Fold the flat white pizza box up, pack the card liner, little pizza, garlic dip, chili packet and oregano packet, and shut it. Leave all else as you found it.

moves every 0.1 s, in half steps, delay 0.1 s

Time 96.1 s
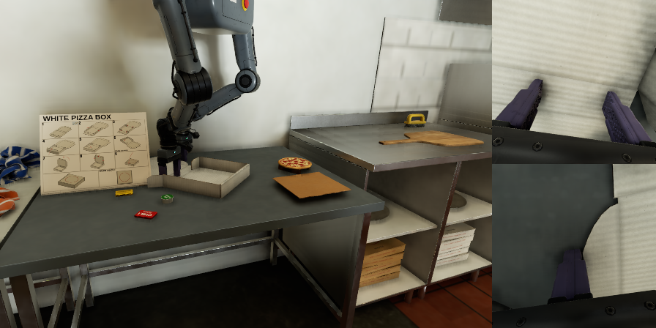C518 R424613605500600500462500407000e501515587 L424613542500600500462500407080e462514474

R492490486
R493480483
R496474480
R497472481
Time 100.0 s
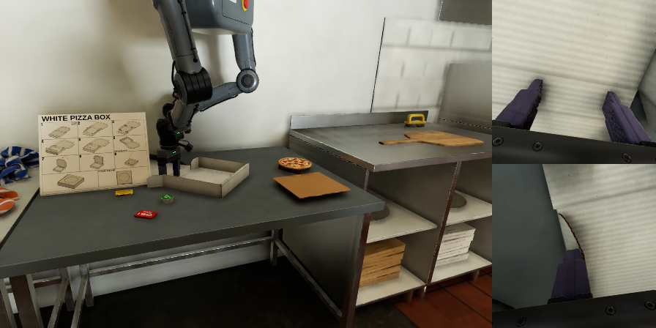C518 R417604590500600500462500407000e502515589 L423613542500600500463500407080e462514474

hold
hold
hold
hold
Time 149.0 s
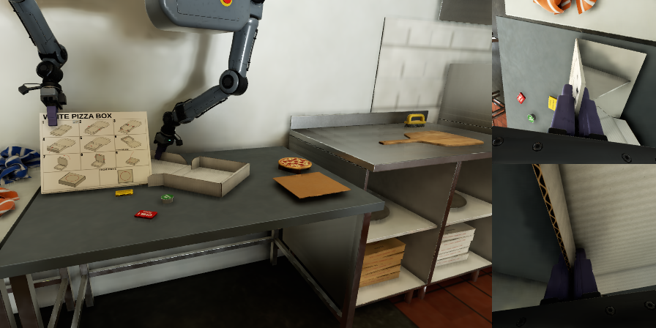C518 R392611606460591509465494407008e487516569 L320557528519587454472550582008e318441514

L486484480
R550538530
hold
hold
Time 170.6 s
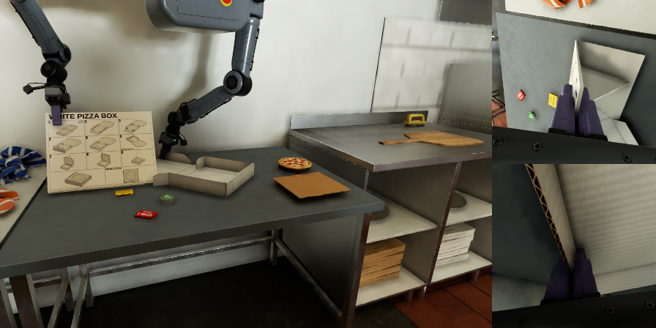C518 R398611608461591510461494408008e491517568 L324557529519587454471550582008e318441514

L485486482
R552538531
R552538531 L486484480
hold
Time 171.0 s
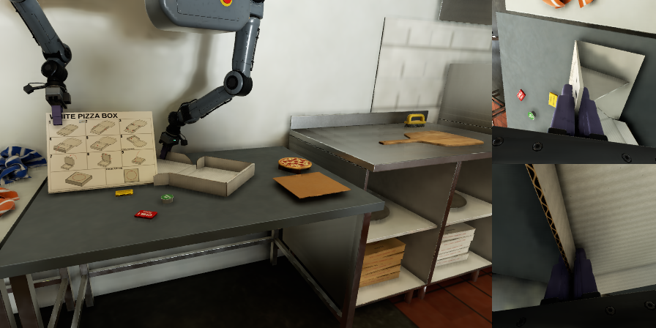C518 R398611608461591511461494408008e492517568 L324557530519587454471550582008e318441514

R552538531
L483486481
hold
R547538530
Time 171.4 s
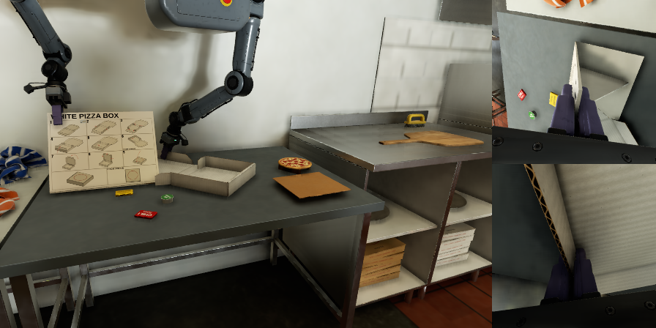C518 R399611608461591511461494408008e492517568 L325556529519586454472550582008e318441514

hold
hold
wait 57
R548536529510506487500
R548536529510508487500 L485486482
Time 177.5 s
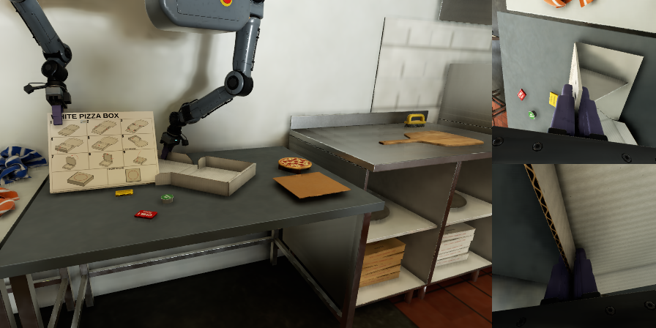C518 R399611608461591511461494408008e492517568 L324556530519587454471550582008e318441514

R548536529509508489500 L485486482
R548536529 L485486482
L487486483
R549536527
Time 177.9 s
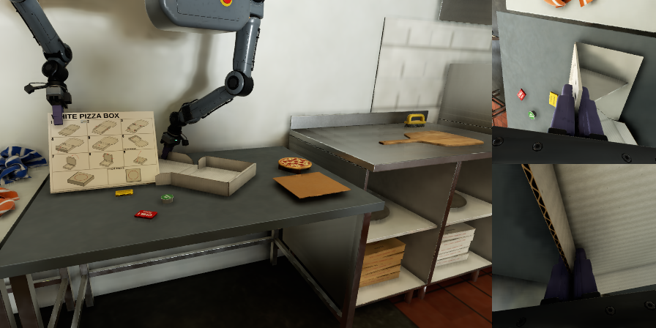C518 R400611608461591511460494409008e493517567 L325556530519587454471550582008e318441514

R549536527
R549536527 L485486482
hold
R549536527
hold
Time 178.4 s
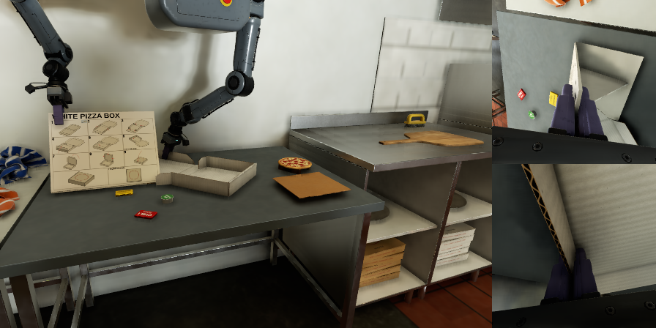C518 R400611609461591511460494409008e493517567 L325556530519587454472550582008e318441514

R549536527
hold
hold
hold
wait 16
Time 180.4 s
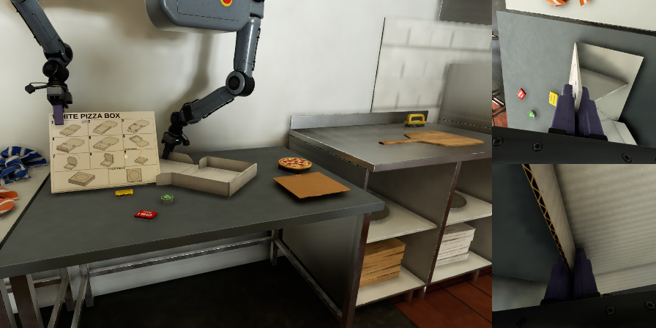C518 R401611609461591511460494409008e494517567 L325556530519587454472550582008e318441514

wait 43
R547536526
R548536524 L483484481
hold
R548536524
hold
R550538525
hold
hold
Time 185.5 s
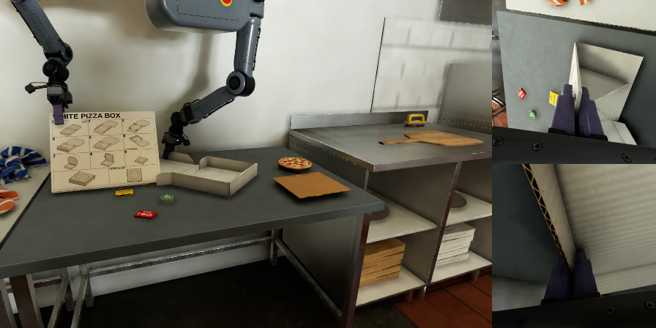C518 R401611609461591511460494409008e494517567 L325556530519587454472550582008e318441514

R550536525
hold
hold
hold
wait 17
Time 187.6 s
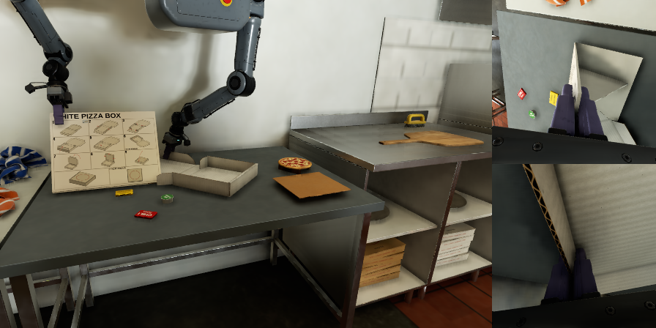C518 R402611609461591511460494409008e495517567 L325556530519587454472550582008e318441514

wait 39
R546536525
hold
hold
hold
R547536526510508487500
R547536526510510487500 L482486480
R548536524
R550536525
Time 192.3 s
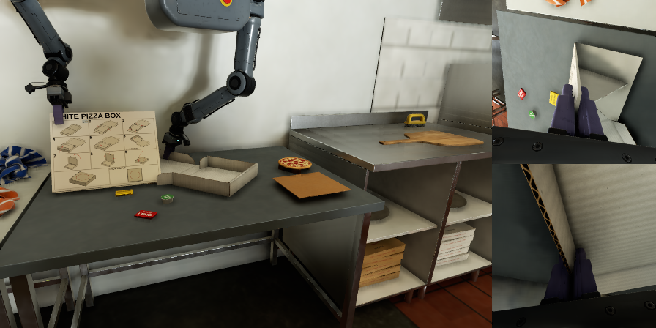C518 R402611609461591512458495409008e494517567 L325556530519587454472550582008e318441514

hold
R550536525
hold
hold
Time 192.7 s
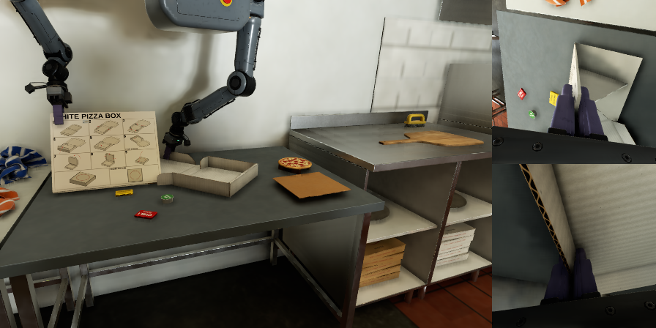C518 R403611609461591513458495409008e495517566 L325556530519587454472550582008e318441514

hold
R547536526
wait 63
R547536526509508489500
L482484483
R550536525507508488500
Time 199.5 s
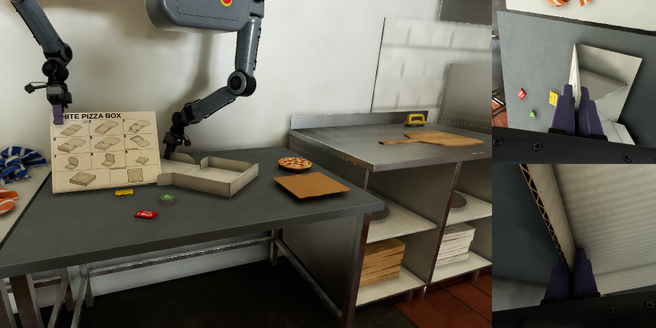C518 R403611609462591513457495410008e495517566 L325556530519587454472550582008e318440514

hold
hold
R547536526
R550536525
hold
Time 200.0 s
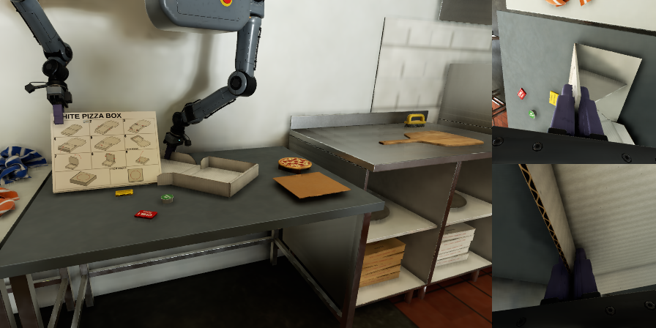C518 R404611609461591513457494410008e496517566 L325556530519587454472550582008e318440514

hold
hold
R549536527
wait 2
R547536526
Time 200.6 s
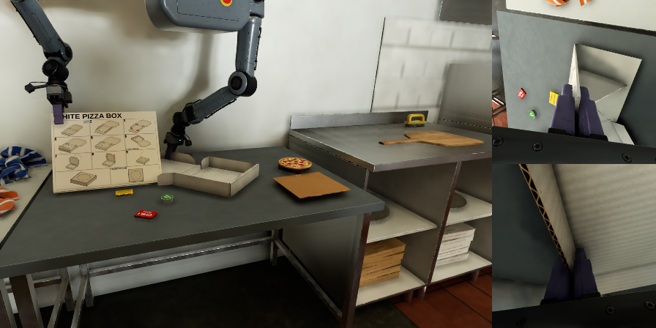C518 R404611609461591513457494410008e496517566 L325556530519587454472550582008e318440514

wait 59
R547536526509508489500
R547536526509510489500 L482484480
R550536525
L483486478
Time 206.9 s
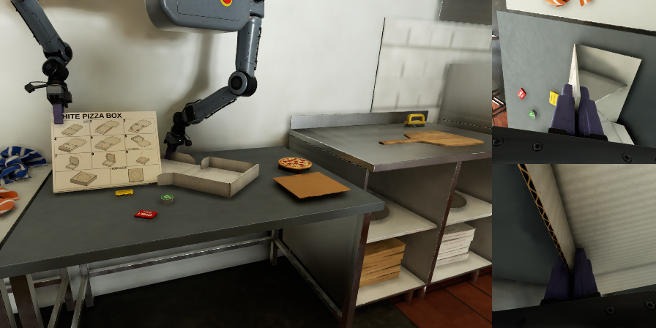C518 R404611609461591513456494410008e496517565 L325556530519587454472550582008e318440514

R550538525
hold
R550538525
hold
R552538526
hold
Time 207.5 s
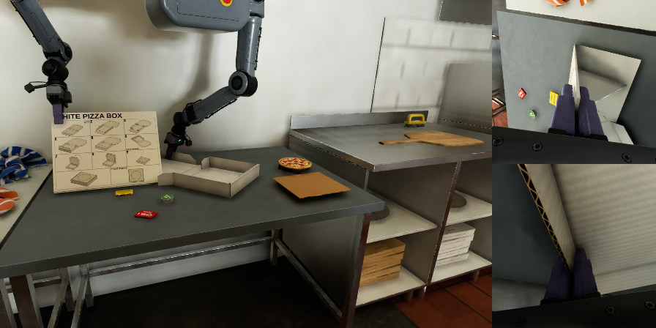C518 R405611609461591513456494410008e497517565 L325556530519587454472549582008e318440513

hold
hold
hold
hold
hold
hold
hold
hold
hold
hold
hold
hold
hold
L483486481
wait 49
R550536525510510487500
hold
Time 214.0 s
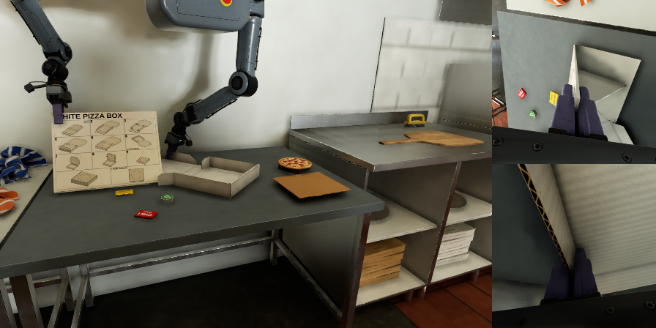C518 R405611609462591513456494410008e497517565 L325555530520587454472550582008e318440513

R550536525507510488500
L483484481
hold
R549536527
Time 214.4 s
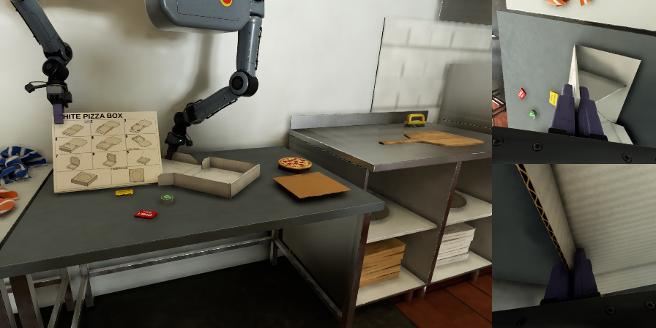C518 R406611609462591513455494411008e497517565 L325555530519587454472549582008e318440513

hold
R550538525
hold
R552536526
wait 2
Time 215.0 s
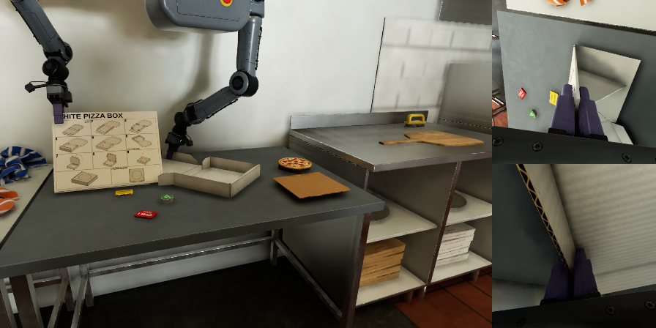C518 R406611609462591513455494411008e498517564 L325555530519587454472549582008e318440513

R545536527 L482486480
hold
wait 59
R545536527509510489500 L481486482
R546536528509512489500 L481484482
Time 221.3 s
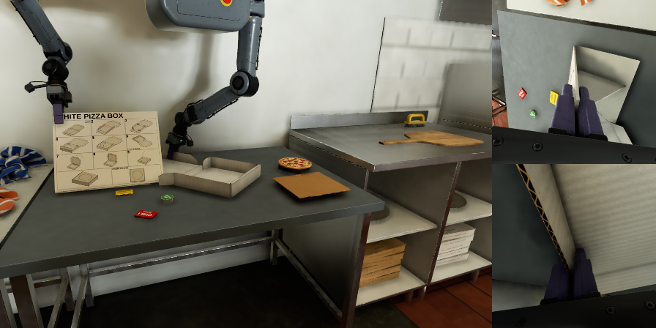C518 R407611609462591513455494411008e498517564 L325555530520587454472550582008e318440513

L480484479
R547536526
R549536527
hold
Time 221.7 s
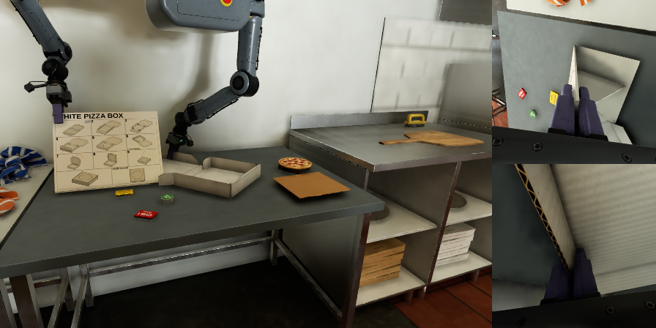C518 R407611609462591514454494411008e498517564 L325555530520587454472549582008e318440513

hold
R551538528
hold
hold
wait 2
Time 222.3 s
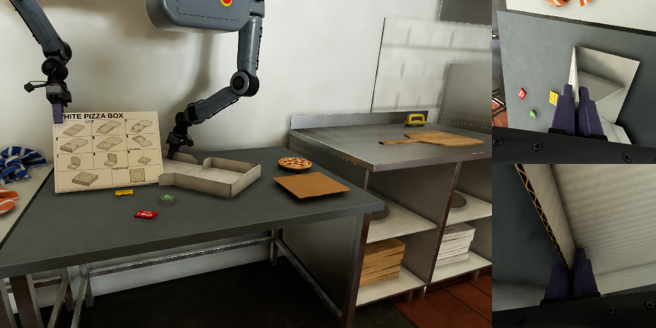C518 R407611609462591514454494411008e498517564 L325555530520587455471549582008e318440513

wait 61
R544534524510508487500 L487490483
R542530520510504487500 L489492487
R536526517507502488500 L493494489
R530522516506502490500 L493494491
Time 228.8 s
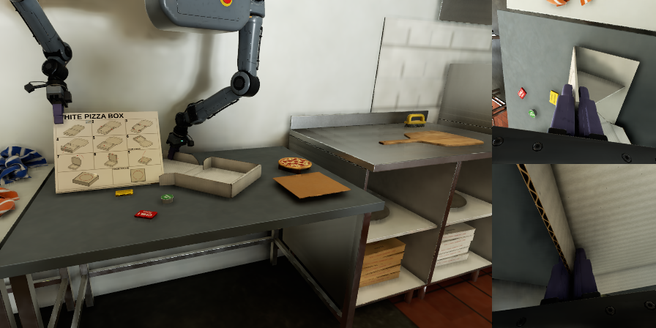C518 R408611609462592515455496411008e499517564 L325555530520587454471550582008e318440513

R523518512506500490500 L494496494
R520514510506498490500 L497498498
R516510505505496491500 L500498500
R511508502502496492500 L502500501502504501527
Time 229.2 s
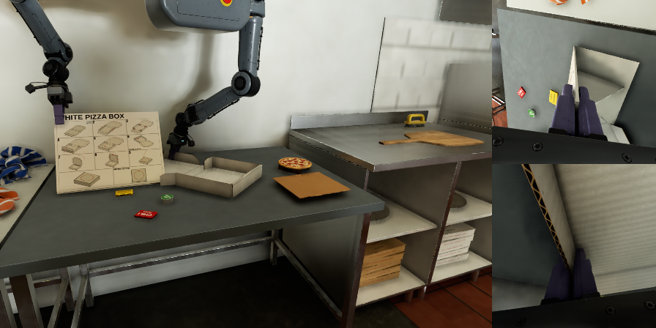C518 R409611609463592516456498410008e499517565 L326556530520587454471550582008e318441514

hold
hold
hold
hold
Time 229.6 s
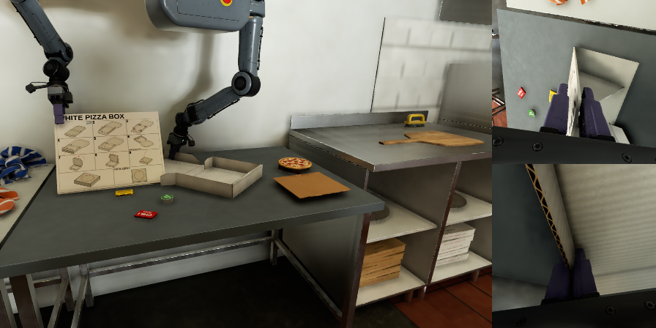C518 R409611609464592516457499410007e500517565 L326556530520587454471550582018e318441514

hold
hold
R509508501
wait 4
L462500489499500502500
L427504487499500506466
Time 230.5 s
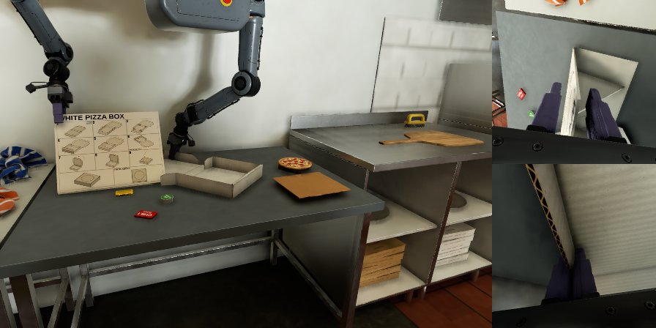C518 R409611609464592516457499410007e500517565 L326556530519587455472549582035e318441514

L423518517501500510500
L439538557505504512500
L461560574505506515500e523552572
L481578568505506515500e530566567
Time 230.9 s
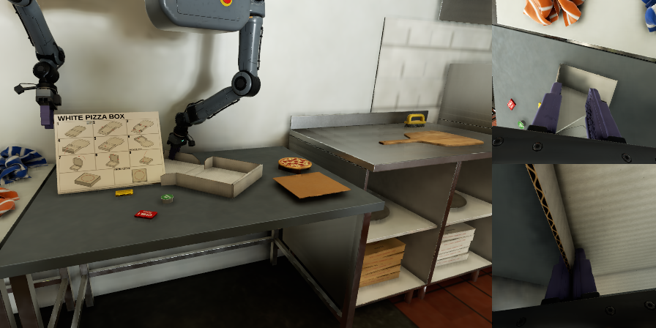C518 R409611609464592516457499410007e500517565 L310560535513589455470546583026e320444520

L505588554505506512500e535574551
L524592542503506514500e538576539
L540596531505504515500
L550592525505504515500
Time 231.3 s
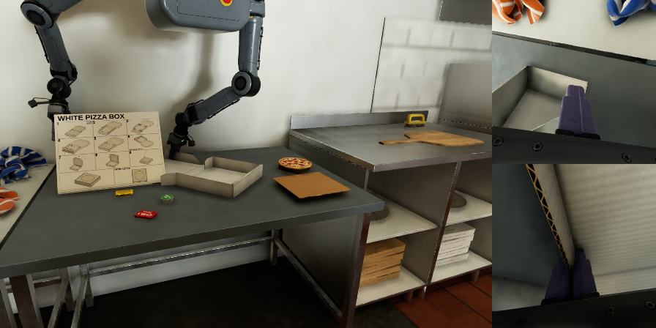C518 R409611609464592516457499410007e500517565 L309576546504590457469542585000e327460532

L558584523505506515500
L568574526506506513500e539558516
L580560526504504509500e539552516
L586548523503502507500e539542521
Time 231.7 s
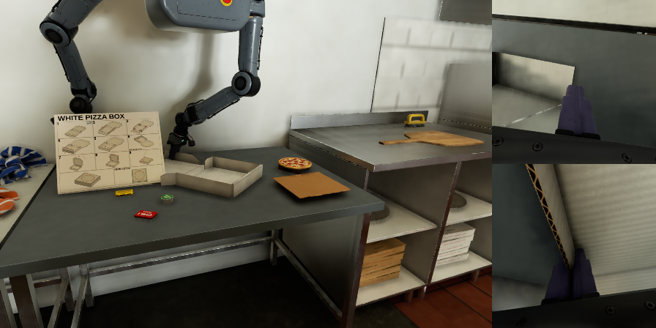C518 R409611609464592516457499410007e500517565 L320595552492591460468535588000e336473538

L586542500e526532506
L577538472
L554526456
L532514458
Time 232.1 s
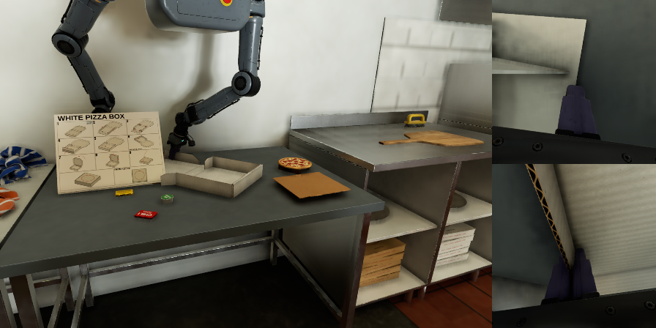C518 R409611609464592516457499410007e500517565 L338606553488592462468533589000e343481539

L517508468
L513506478
L505504487
hold
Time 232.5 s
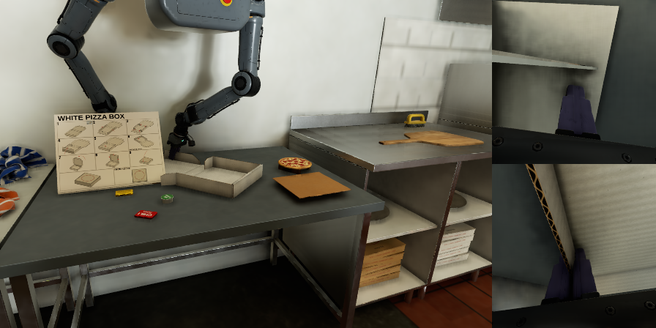C518 R409611609464592516457499410007e500517565 L345609545488592462468532589000e341482534

hold
hold
L492502498
L482502494
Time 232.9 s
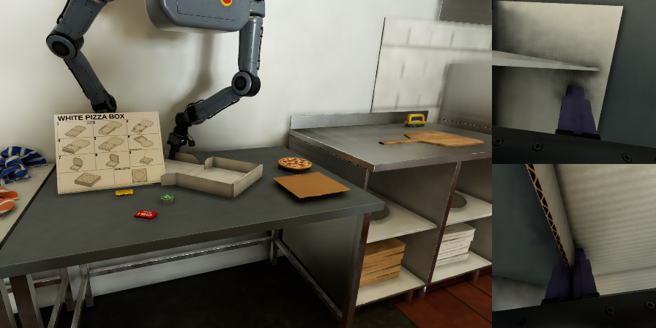C518 R409611609464592516457499410007e500517565 L345609544488592462468532589000e341482534

L481502493
L486502496
R510508503 L491502495
R511508504 L492500493
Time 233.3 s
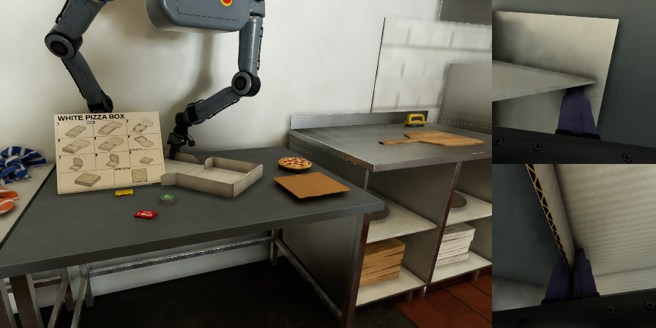C518 R409611609464592516457499410007e500517565 L341610543488592462468532589000e340482533

R514508508 L494500494
R515510509 L496500495
R517510510 L494500494
R517510510 L491500492
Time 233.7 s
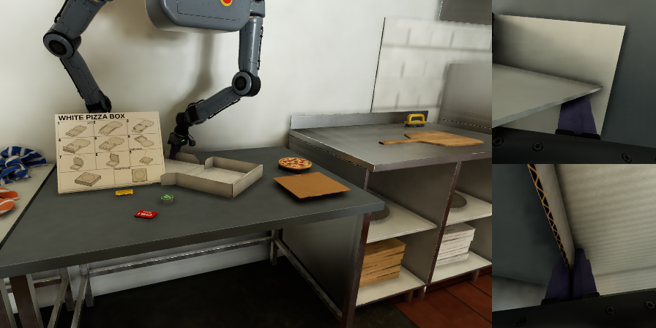C518 R409611610464592516457499410007e500517565 L341610542489592463468532589000e340482532

R517510510 L489500491
R519510511 L489500491
R520510510501494494500 L489500491
R518510508 L489500491
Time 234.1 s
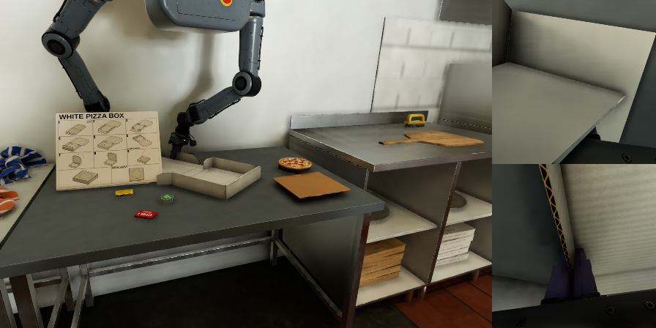C518 R410611611464592516455498411008e500517565 L340610541489592463468532589000e339482531

hold
hold
hold
L506496522500496507500
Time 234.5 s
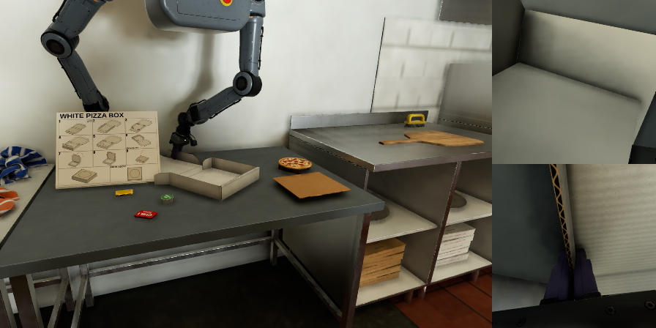C518 R411611612464592517456499410009e501517565 L339610540489592463468532589000e339481531

R512508500 L515492549502492513500
R510506499 L511492567502490513500
R506506494 L496492565502488513540
L488494551503484511500
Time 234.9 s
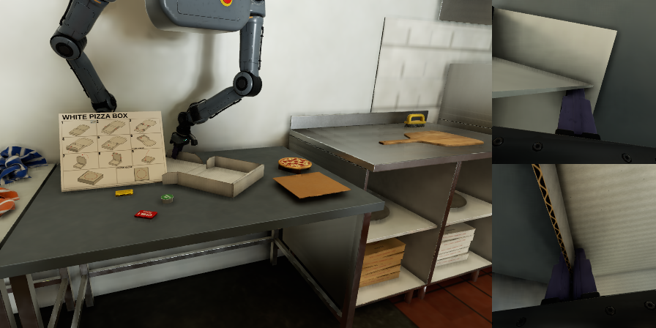C518 R412611612465592516456500410007e501517566 L341608549485592463461529587000e342483536

L488496535504480509500
L494498515501486505500
L498500503
L490502497
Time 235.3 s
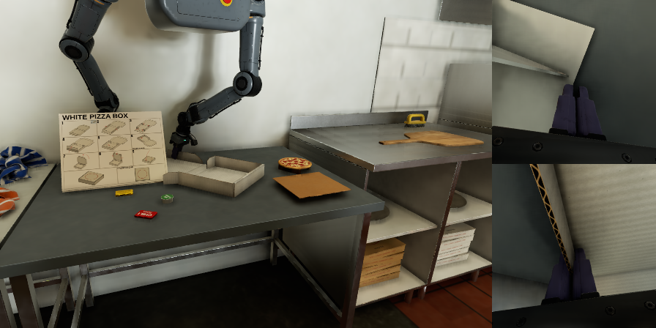C518 R412611612465592517457500410007e501517566 L339607558483591462449525582013e347484541

L482502492
hold
L497500498
hold
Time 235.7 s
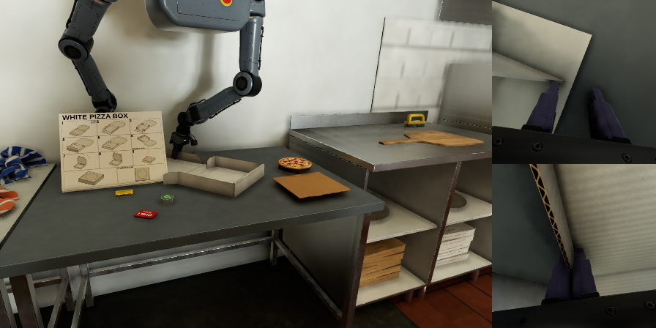C518 R411611612465592517457500410007e501517566 L336607557483591462449525582040e346484541

L498500499
L500500500502498501500
L514502504500490500500
L527504505500484500500
L531506486500488500500e498500496
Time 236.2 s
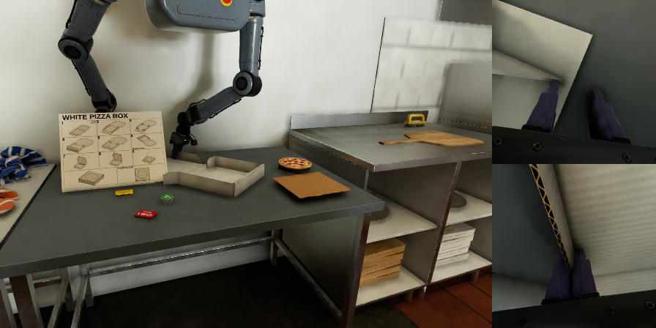C518 R411611612465592517457500410007e501517566 L337607557485591462446524581040e347484541

L522504459
L512502456
L508500467
L501500479
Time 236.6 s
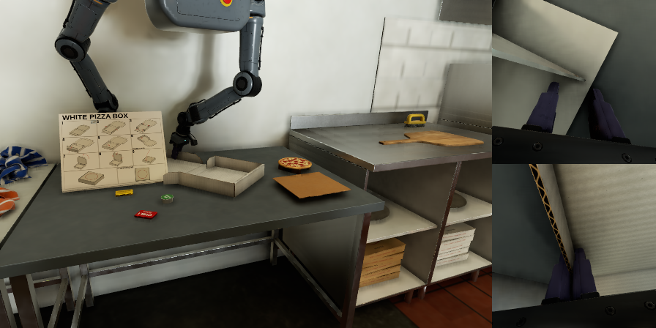C518 R411611612465592517457500410007e501517566 L342608553486591461442524578040e344484538

L493500484
R507504497 L492500490
R508504498 L494502494
R509506501 L494502494
